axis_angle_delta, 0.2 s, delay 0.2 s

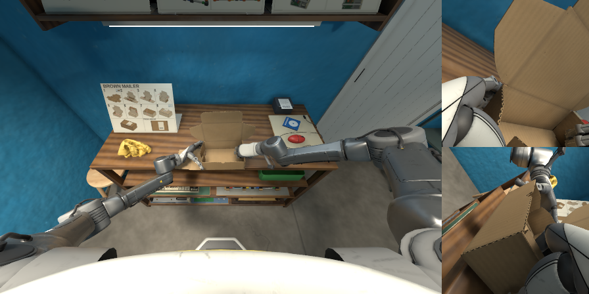R 597 -120 855, 44 4 -90, 3 100 6, 9, tips 16 35 135, 24 60 135, 6 61 135, -12 62 131. L 595 79 867, -11 -96 -27, -99 11 0, 104, tips 6 32 121, 24 -135 119, 6 -130 124, -11 -129 121. Base. Head 0 52. Camera 131 0 1543, 61 0 -79, 0 -100 0

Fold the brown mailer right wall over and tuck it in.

right position: 0.9 -0.1 0.9; rotation: 0.11 -0.99 0.09 14.4; gripper: 0.0; thumb: -0.2 1.2 -0.3; index: 0.0 -0.3 -0.1; middle: 0.0 0.0 0.0; ring: 0.0 0.0 0.0
left position: -0.1 -0.3 0.0; rotation: -0.92 0.22 -0.32 0.2; thumb: -0.2 -0.6 0.3; index: 0.1 0.2 0.2; middle: -0.1 0.3 0.1; ring: 0.0 0.4 0.2
base: 0.0 0.0 0.0
